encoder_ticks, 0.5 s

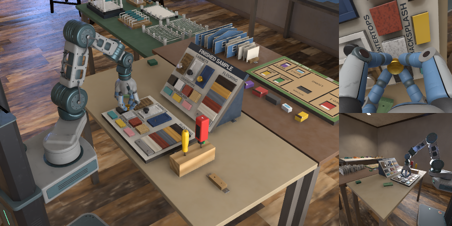R joints -38 35 14 125 0 41 -104, 504 116 78, 0 0 -100, -29 96 0, 24, tips 0 -21 156, 21 0 156, 0 22 156, -22 0 156. Torso joints 575. Base. Camera -488 -1103 1137, 59 56 -58, 68 -73 -1
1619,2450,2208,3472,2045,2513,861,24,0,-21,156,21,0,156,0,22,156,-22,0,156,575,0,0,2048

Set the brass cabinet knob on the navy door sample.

1837,2380,2260,3403,2050,2533,346,10,0,-11,150,5,0,147,0,3,146,-5,0,147,575,0,0,2048
